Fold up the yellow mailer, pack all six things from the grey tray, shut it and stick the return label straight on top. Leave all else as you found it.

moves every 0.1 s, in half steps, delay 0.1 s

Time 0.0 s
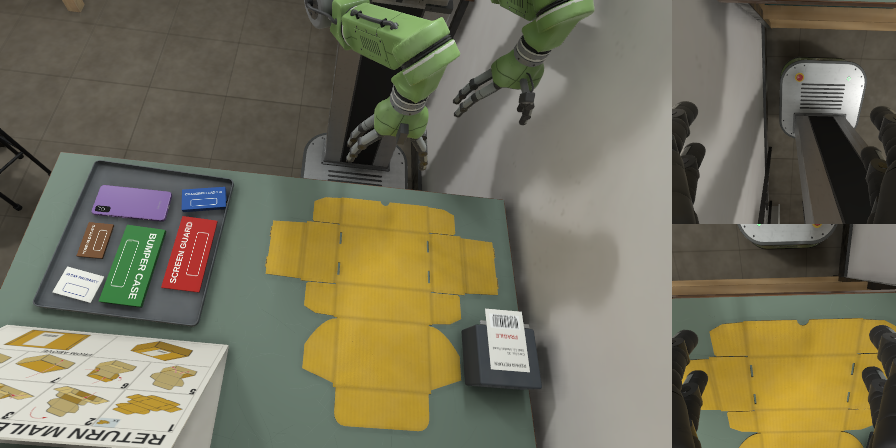C565 R544659363500600500600500493126t518426647i518574647m482574647r482426647e513624428 L605659396500600500400500507126t518574647i518426647m482426647r482574647e604622468

hold
B501495500
B504484500
R496500501 L496498501 B508470500
B511457500
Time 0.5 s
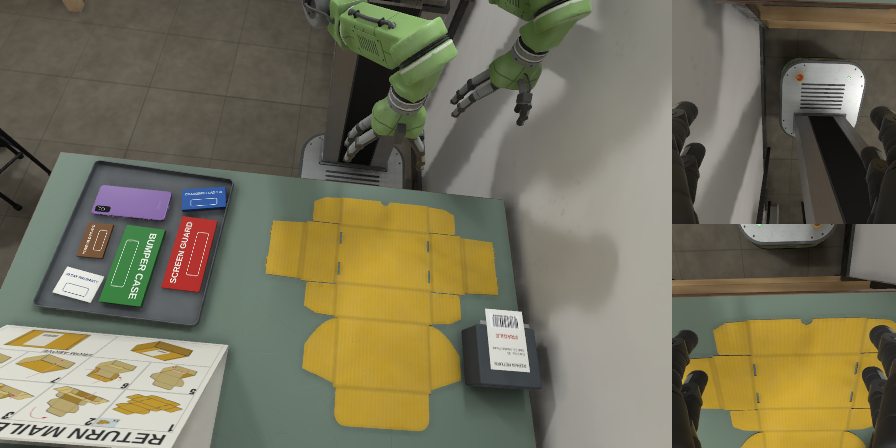C565 R541659362499600500600501493126t518426647i518574647m482574647r482426647e510624427 L602660396499600500400499507126t518574647i518426647m482426647r482574647e602622468

B513450499
B513449499
L497500499 B511454499
B508465500
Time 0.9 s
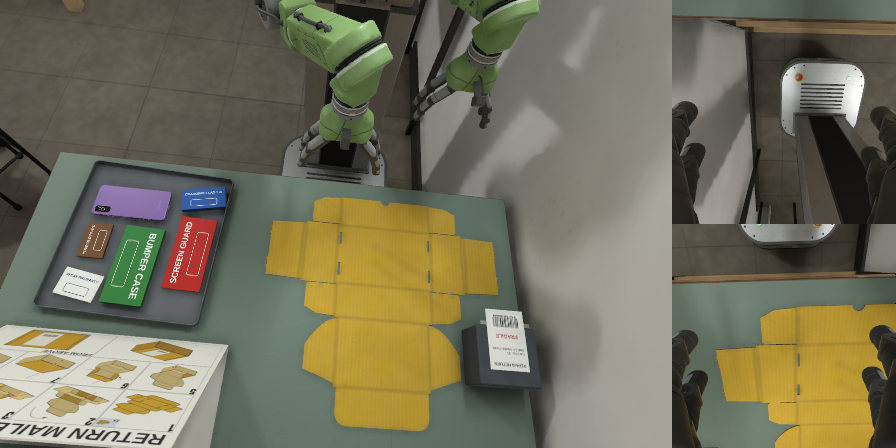C565 R514660358501600500600499492126t518426647i518574647m482574647r482426647e485624423 L575659391501600500400501508126t518574647i518426647m482426647r482574647e577622463

B505480500
hold
hold
hold
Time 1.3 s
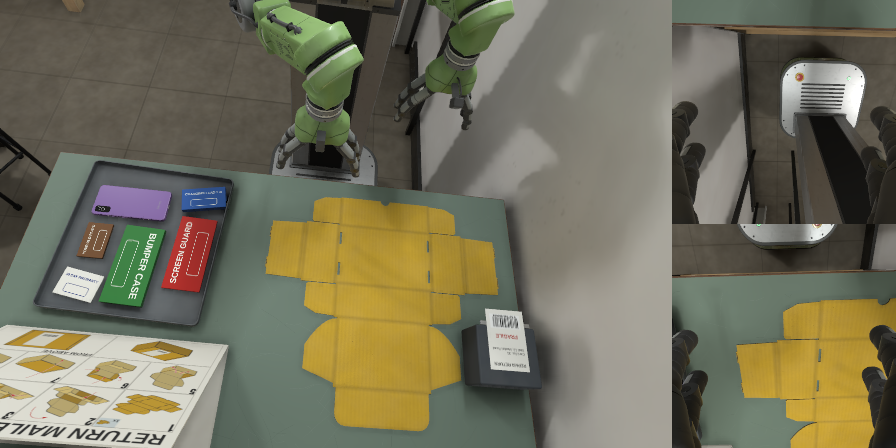C565 R510659357500600500600500492126t518426647i518574647m482574647r482426647e480624422 L571659390500600500400500507126t518574647i518426647m482426647r482574647e571622463

hold
hold
hold
hold
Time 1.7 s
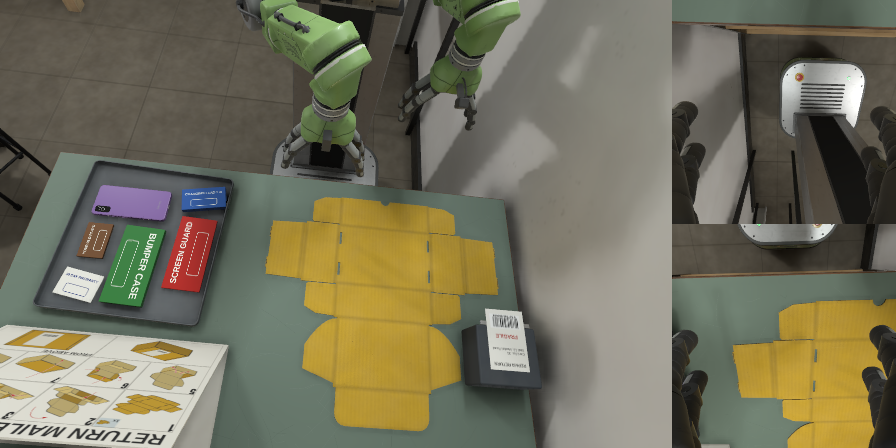C565 R511659357500600500600500492126t518426647i518574647m482574647r482426647e480624422 L572659390500600500400500507126t518574647i518426647m482426647r482574647e572622463

hold
hold
hold
R501508502e500510500 L501508502e500510500
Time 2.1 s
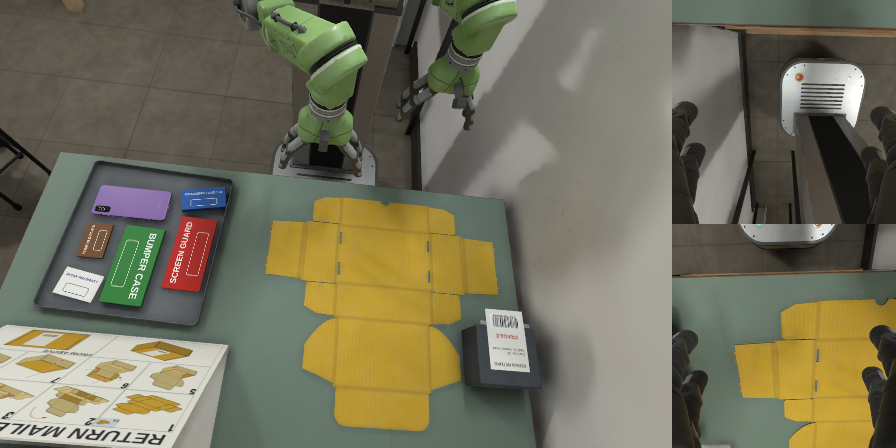C565 R511659357500600500600500492126t518426647i518574647m482574647r482426647e480624422 L572659390500600500400500508126t518574647i518426647m482426647r482574647e572622463

R498524501e500526500 L498524501e500526500
R496540501e500540500 L498540501e500540500
R497548499e500546500 L498546501e500546500
R500546500e500546500 L498544501e500546500
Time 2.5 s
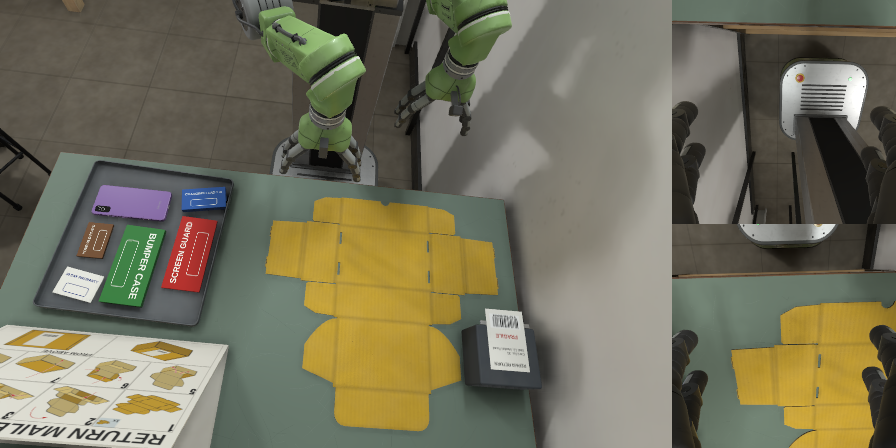C565 R510667357500600500600500492126t518426647i518574647m482574647r482426647e480632422 L572667390500600500400500508126t518574647i518426647m482426647r482574647e572629463

R501534502e500536500 L498534501e500536500
R501516502 L501518502
hold
hold
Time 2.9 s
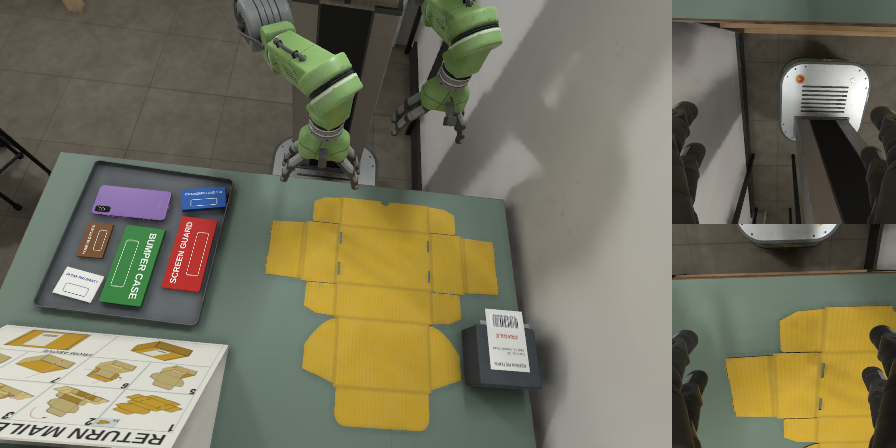C565 R511672357500600500600500492126t518426647i518574647m482574647r482426647e480636422 L572672390500600500400500508126t518574647i518426647m482426647r482574647e572634463

L498500501
hold
hold
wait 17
R477500487498492508500t500502500i500499500m500499500r500501500 L479504487497508509500t500498500i500502500m500502500r500498500
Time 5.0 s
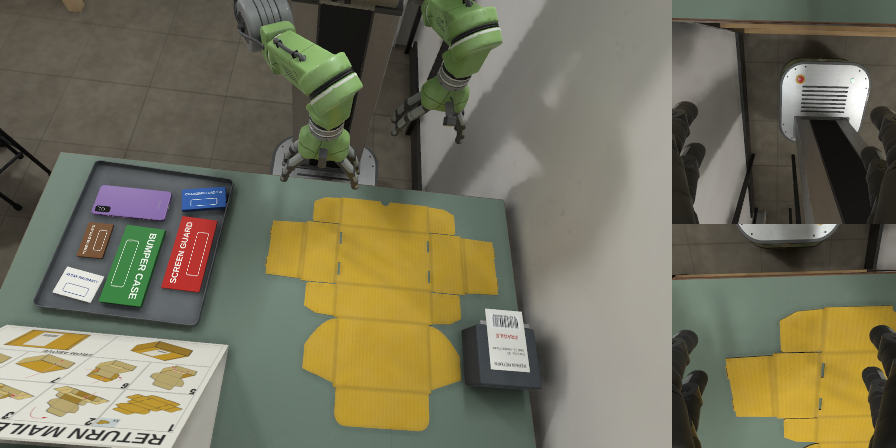C565 R511672357500600500600500492126t518426647i518574647m482574647r482426647e480637422 L572672390500600500400500508126t518574647i518426647m482426647r482574647e572634463

R451502471495482518500t500507500i500493500m500493500r500507500 L456510472494518519500t500493500i500507500m500507500r500493500
R426502456492472527500t500512500i500488500m500488500r500512500 L434516453489528530500t500488500i500512500m500512500r500488500
R408502444490464536500t500511500i500489500m500489500r500511500 L418520440485534539500t500489500i500511500m500511500r500489500
R395502434489458541500t500508499i500490499m500490499r500510499e493472497 L406518429480538545500t500493502i500512503m500512503r500488503e497552446
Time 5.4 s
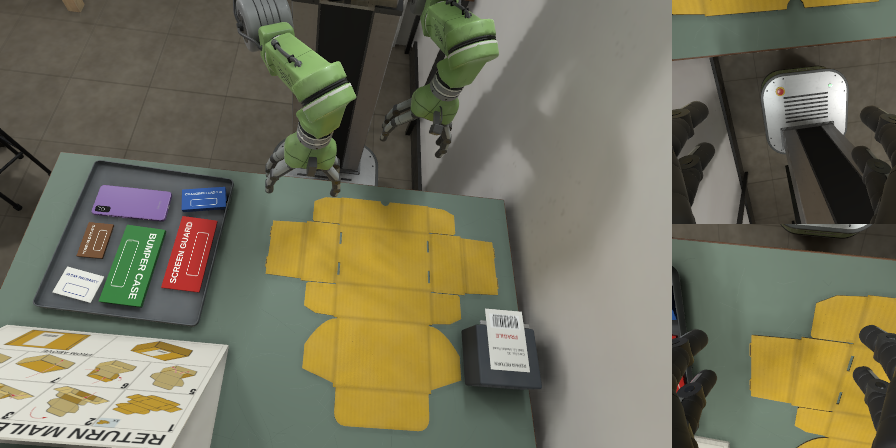C565 R496672348482598494598518511108t518438647i518562647m482562647r482438647e480635420 L559675381480598495405482526108t518562647i518438647m482438647r482562647e572640456

R386502432490456546500t500505500i500489500m500489500r500511500 L400510421474538547500t500505500i500500499m500500499r500500499
R385490433495454549500t500505500i500489500m500489500r500511500 L399498412468538549500t500502499i500500499m500500499r500500499
R387478437500454553500t500506500i500488500m500488500r500512500 L404486406462534548500t500499498
R389472440504454555500t500507500i500489496m500489496r500511496 L415474400457530546500t500494501i500507501m500507501r500493501
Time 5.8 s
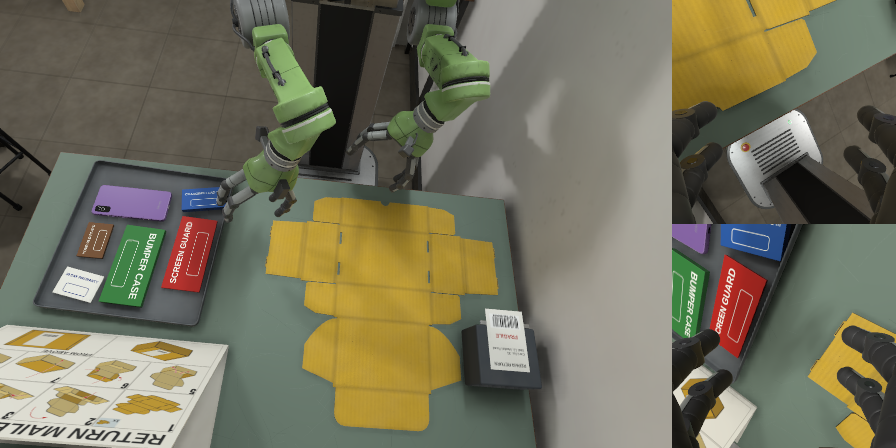C565 R471670333455587481577549540087t518445647i518549647m482549647r482451647e479632417 L537675361447583485426463556106t518562647i518441647m482441647r482559647e572649443

R391472443506454554500t500508500i500488491m500488491r500512491 L425466396453524544500t500498500i500499500m500499500r500501500
R399466448513456554500t500509500i500494494m500494494r500506494 L433458391449518539500
R407460452518460555500t500509496i500496494m500496494r500504494 L441452388445512537500
R412456453519460557500t500509492i500499497m500499497r500501497 L456444385445504533500
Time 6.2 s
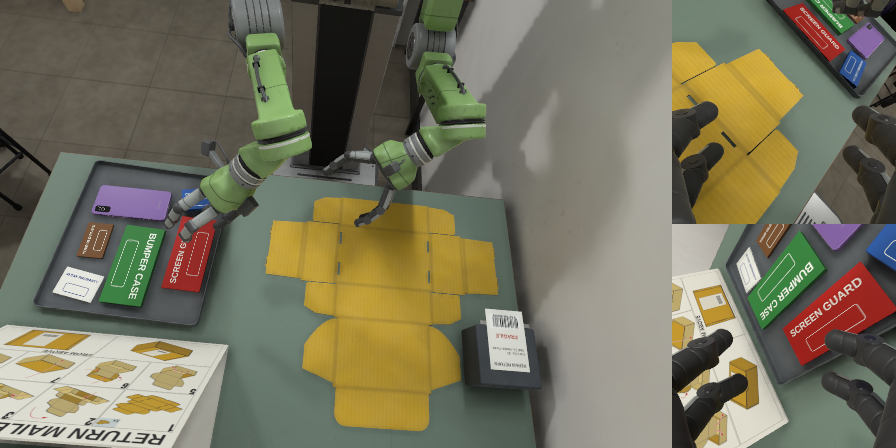C565 R452664322435570471543566562067t518455646i518538640m482538640r482462640e478632415 L523668341425561473445467577103t518560647i518441647m482441647r482559647e572653433

R415458454521462556500t500507496i500495497m500495497r500505497 L472440381444496528500
R425458457524464554500t500511502i500484495m500484495r500516495 L486440379444490524500
R433456458527464554500t500500499i500501500m500501500r500499500 L494440378444486521500
R439456460528466556500t500502497i500499500m500499500r500501500 L507442379447478514500
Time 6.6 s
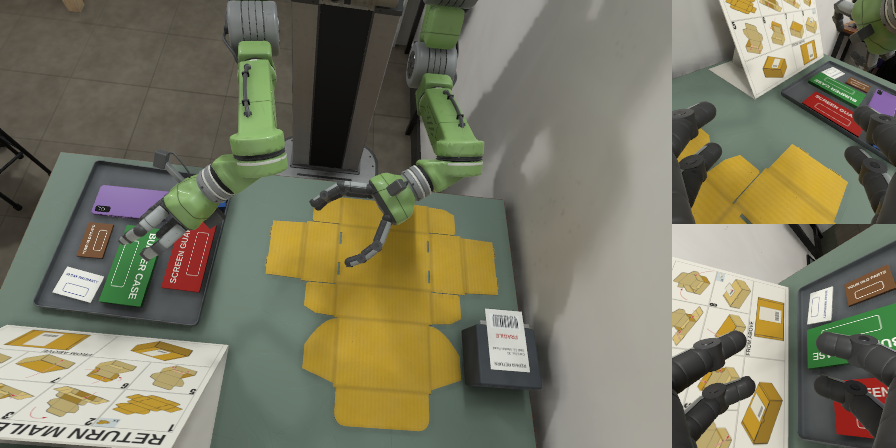C565 R434655311421548462498561579045t518467643i518528635m482528635r482472635e476633412 L517655314417531453448489585104t518560647i518440647m482440647r482560647e571654420

R441456460531468556500t500497494i500509502m500509502r500491502 L522444379450470508500
R447460461533470555500 L533448378453466503500
R452462462534470554500 L543454381458462499500
R460466462534472554500 L549462391465460495500
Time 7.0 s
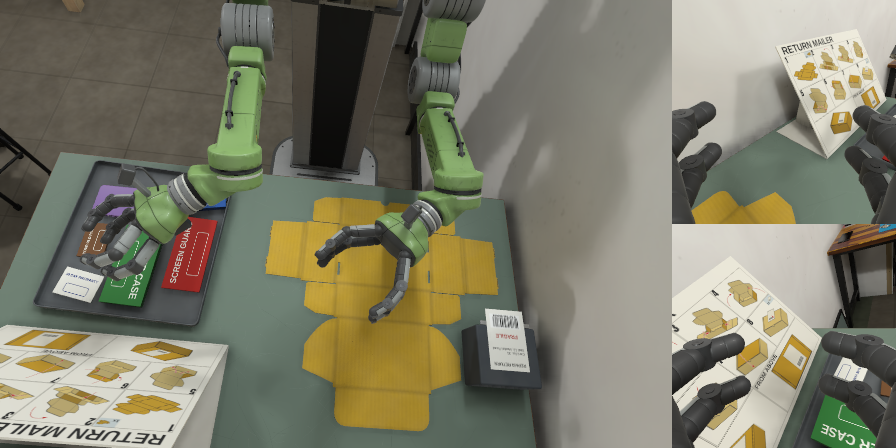C565 R421645300417523450456527586056t518464637i518536637m482536637r482464637e473633409 L524642284430505429431517570105t518560647i518440647m482440647r482560647e571653405

R465470463535474556500 L550470406471462493500
R470472463537476555500 L543478425478468493500
R471474464539476553500 L532482444484474494500
R476480465539476553500 L519490470491484497500
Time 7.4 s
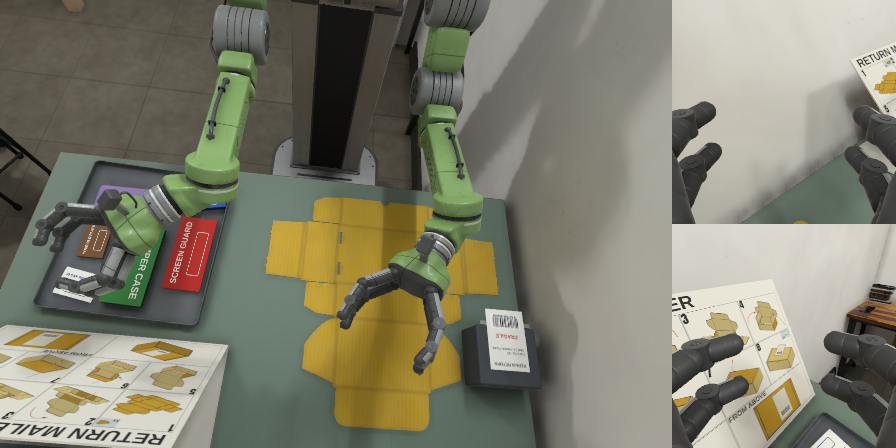C565 R415639292420507441440489579056t518464637i518536637m482536637r482464637e471633407 L532637268445496416419530551105t518560647i518440647m482440647r482560647e570651398

R483490468539476553500
R486494469539478553500 L504500502
R488496472537480550500
R490496475531482542500
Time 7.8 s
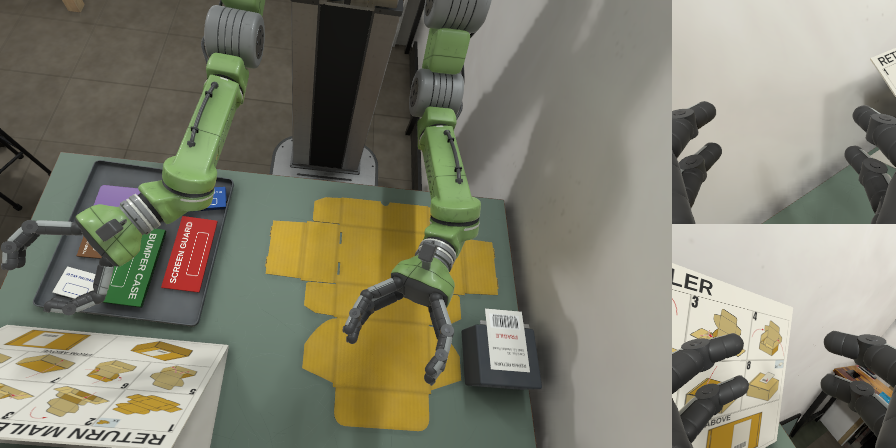C565 R411637284431496428444440557056t518464637i518536637m482536637r482464637e468632405 L534636266449494414417532546105t518560647i518440647m482440647r482560647e570650396

R492496481523486530500
R494498492512492518500
R500498500
hold
